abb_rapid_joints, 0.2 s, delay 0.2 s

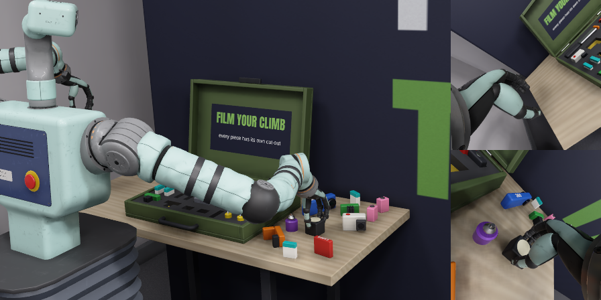R joints 29 62 -27 90 64 -66 52, 541 -411 36, 0 0 -100, 99 -12 0, 38, tips 13 13 105, 18 63 105, 3 63 105. L joints 76 104 -52 130 108 -81 76, 415 312 311, 0 0 -100, -100 0 0, 44, tips 13 -11 105, 18 -68 106, 3 -68 106. Torso joints 282. Base. Camera -1005 -1298 780, 76 58 -29, 59 -81 -6
T_ROB_R: MoveAbsJ [28.8,61.9,-26.9,89.9,63.9,-65.8,51.8], vmax, fine, tool0;
T_ROB_R: g_MoveTo 37.8;
T_ROB_R: Set_thumb [12.9,12.9,104.8];
T_ROB_R: Set_index [17.7,63.1,105.4];
T_ROB_R: Set_middle [3.1,63.5,105.4];
T_ROB_L: MoveAbsJ [76.4,104.1,-52.4,130.5,108.5,-81.3,76.1], vmax, fine, tool0;
T_ROB_L: g_MoveTo 44.2;
T_ROB_L: Set_thumb [12.9,-10.9,104.8];
T_ROB_L: Set_index [18.2,-67.6,105.7];
T_ROB_L: Set_middle [3.5,-67.9,105.6];
Set_torso [281.8];
Set_base [0.0,0.0,0.0];

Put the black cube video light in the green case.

T_ROB_R: g_MoveTo 19.8;
T_ROB_R: Set_thumb [13.8,34.5,99.6];
T_ROB_R: Set_index [16.9,49.4,102.3];
T_ROB_R: Set_middle [3.3,55.5,103.1];
T_ROB_L: g_MoveTo 44.4;
T_ROB_L: Set_thumb [13.0,-11.0,104.8];
T_ROB_L: Set_index [18.2,-67.3,105.7];
T_ROB_L: Set_middle [3.5,-67.5,105.6];
